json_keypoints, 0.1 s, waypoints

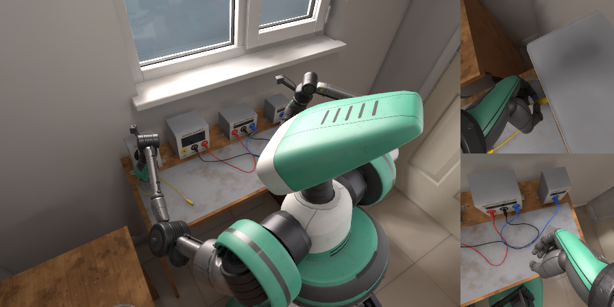R 418 -312 930, -9 55 -83, 48 -70 -52, 13, tips 15 33 124, 21 61 125, 4 61 125, -13 61 121, -28 63 109. L 674 153 794, 15 -49 -86, -11 -87 48, 0, tips 16 -38 105, 19 -53 108, 6 -45 63, -10 -43 57, -22 -41 51. Base. Camera -48 397 1648, 51 -47 -73, -67 -75 2
{"right": {"points": [428.9, -378.9, 1028.9, 410.0, -300.7, 938.3, 425.9, -324.0, 920.9], "thumb": [15.0, 32.6, 124.3], "index": [20.7, 60.7, 125.4], "middle": [3.8, 60.8, 125.1], "ring": [-12.9, 61.3, 121.4], "little": [-27.9, 63.5, 109.4]}, "left": {"points": [655.5, 212.4, 897.3, 672.9, 144.7, 799.2, 675.1, 162.1, 789.6], "thumb": [16.1, -38.2, 105.4], "index": [18.9, -52.8, 108.1], "middle": [6.4, -44.5, 63.3], "ring": [-9.9, -42.8, 56.7], "little": [-21.6, -41.3, 51.4]}, "base": [0.0, 0.0, 0.000]}

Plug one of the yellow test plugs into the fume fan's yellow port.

{"right": {"points": [428.5, -380.4, 1028.5, 410.7, -301.6, 938.3, 426.3, -324.7, 921.0], "thumb": [14.5, 32.6, 124.3], "index": [21.4, 60.9, 125.2], "middle": [4.4, 61.0, 124.8], "ring": [-12.9, 61.5, 121.5], "little": [-27.8, 63.5, 109.4]}, "left": {"points": [668.4, 206.2, 902.2, 685.6, 138.2, 804.3, 688.1, 156.1, 794.5], "thumb": [20.9, -62.9, 88.4], "index": [24.5, -29.5, 88.6], "middle": [6.3, -44.7, 63.4], "ring": [-10.2, -42.8, 56.3], "little": [-21.2, -41.3, 51.4]}, "base": [0.4, -0.1, 0.001]}
